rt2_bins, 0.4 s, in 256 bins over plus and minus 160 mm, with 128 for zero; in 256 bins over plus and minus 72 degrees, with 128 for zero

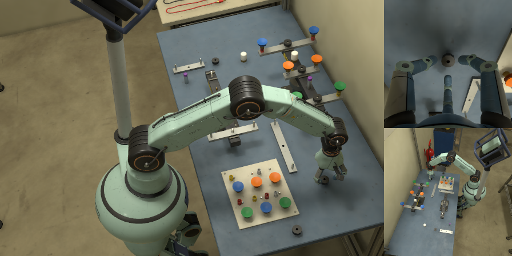R 576 -106 51, 0 0 -100, -86 50 0, 48, tips 0 -32 146, 28 16 146, -28 16 146. Base. Camera 23 -990 1597, 7 62 -78, 97 -23 -9

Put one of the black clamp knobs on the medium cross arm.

0 129 129 112 128 128 128 162 128 127 129 130 130 129 126 130 129 128 128 128
